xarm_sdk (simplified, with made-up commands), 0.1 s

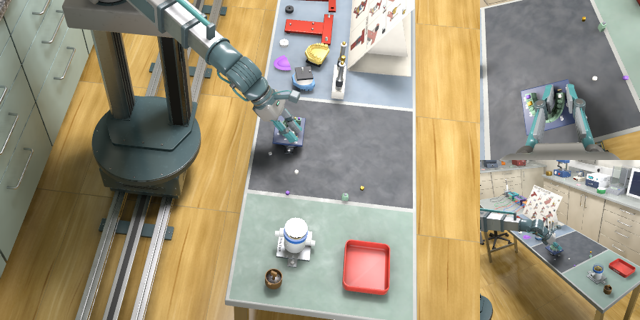R 455 602 920, 13 62 -78, 98 -21 -1, 23. Base. Camera 1635 642 2367, -59 -10 -80, -15 99 -1
arm.set_servo_cartesian([454.9, 601.6, 920.1, -179.4, -38.9, 77.4])
arm.set_gripper_position(205)
base.move(0.0, 0.0, 0.0)

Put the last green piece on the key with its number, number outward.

arm.set_servo_cartesian([459.8, 606.7, 942.1, -182.3, -37.9, 81.7])
